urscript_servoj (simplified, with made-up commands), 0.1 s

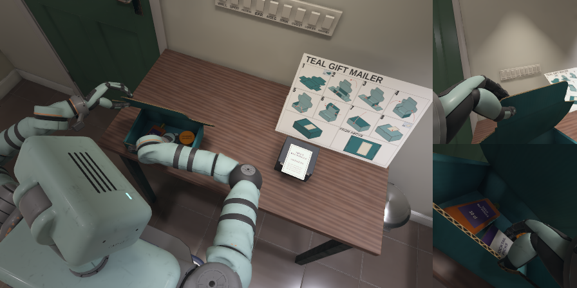R joints 84 15 -76 97 72 -114 135, 469 95 815, 1 1 -100, 100 -1 1, 60, tips 12 6 105, 18 78 105, 4 79 105. L joints 19 65 8 143 60 -52 84, 465 195 1056, 45 -67 -59, -83 -7 -55, 13, tips 13 -26 104, 17 -52 105, 4 -51 106. Torso joints 180. Base. Camera 91 -223 1686, 46 17 -87, 38 -93 2
right: servoj([1.4617, 0.2677, -1.3265, 1.6903, 1.2580, -1.9956, 2.3556])
right: rq_move(67)
right: set_thumb([0.012, 0.006, 0.105])
right: set_index([0.018, 0.078, 0.105])
right: set_middle([0.004, 0.079, 0.105])
left: servoj([0.3240, 1.1368, 0.1415, 2.4884, 1.0477, -0.9054, 1.4698])
left: rq_move(215)
left: set_thumb([0.013, -0.026, 0.104])
left: set_index([0.017, -0.052, 0.105])
left: set_middle([0.004, -0.051, 0.106])
set_torso([0.180])
set_base([0.000, 0.000, 0.0000])

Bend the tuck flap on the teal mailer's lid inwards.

right: servoj([1.4443, 0.2581, -1.3528, 1.6833, 1.2197, -1.9822, 2.3635])
right: rq_move(4)
right: set_thumb([0.015, -0.011, 0.103])
right: set_middle([0.004, 0.084, 0.106])
left: servoj([0.3567, 1.1229, 0.1186, 2.4489, 1.0270, -0.8726, 1.4301])
left: rq_move(241)
left: set_thumb([0.013, -0.030, 0.104])
left: set_index([0.017, -0.047, 0.105])
left: set_middle([0.004, -0.046, 0.105])
set_torso([0.179])
